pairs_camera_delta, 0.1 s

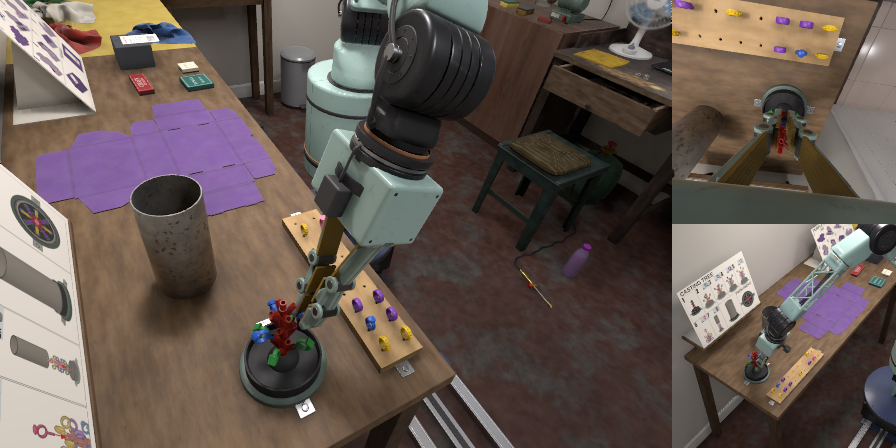R -34 116 553, -37 78 49, 49 62 -62, 10. Base. Camera 579, 8 -74 -67

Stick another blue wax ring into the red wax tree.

position x=-3 y=+3 z=+1 rotation rx=-0.4 ry=-0.2 rz=+0.1 grip=-10 | base forward=+0 left=+0 turn_left=+0.0
